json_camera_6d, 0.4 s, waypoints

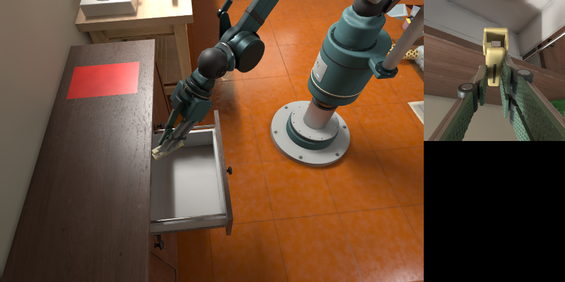R -150 5 852, -50 72 48, 57 69 -45, 20. Camera 1617, -2 -53 -85
{"arm": {"position": [-0.150, 0.005, 0.852], "rotation": [0.653, -0.044, 0.756, 0.565, 0.692, -0.448], "gripper": 0.020}}

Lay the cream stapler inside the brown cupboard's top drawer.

{"arm": {"position": [-0.100, 0.042, 0.897], "rotation": [0.723, 0.029, 0.691, 0.434, 0.758, -0.487], "gripper": 0.000}}
